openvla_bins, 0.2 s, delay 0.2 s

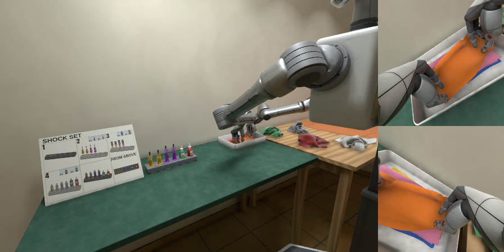R 498 80 1355, 4 100 7, -43 -5 90, 8, tips 16 33 134, 16 68 136, 7 47 80, -11 43 71. L 375 116 1236, 24 97 7, 41 -4 -91, 8, tips 16 -33 135, 17 -67 135, 7 -48 80, -11 -43 71. Base. Camera 482, -6 -97 -25

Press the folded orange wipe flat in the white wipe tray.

128 129 128 128 128 128 20 128 128 128 128 128 128 128 128 128 128 128 128 128 129 129 128 128 128 19 128 128 128 128 128 128 128 128 128 128 128 128 128 128 128
